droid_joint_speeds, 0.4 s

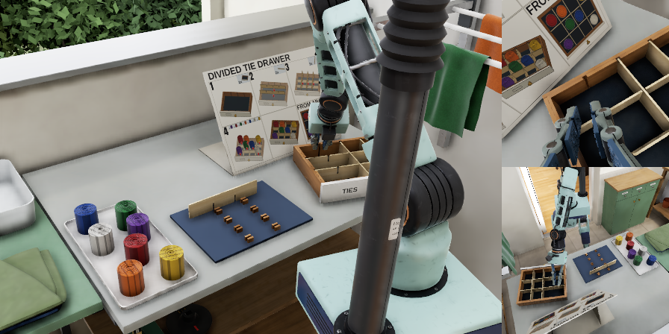R joints -12 42 -29 111 -55 -12 73, 640 -146 98, 57 -20 -79, -33 -94 0, 16. Torso joints 386. Base. Camera -555 484 816, 81 -29 -51, -33 -94 1

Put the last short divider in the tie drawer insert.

[-0.66, 0.17, 0.01, -0.32, 0.52, 0.93, 0.65, 0.88, 0.004, 0.000, 0.000, 0.000]
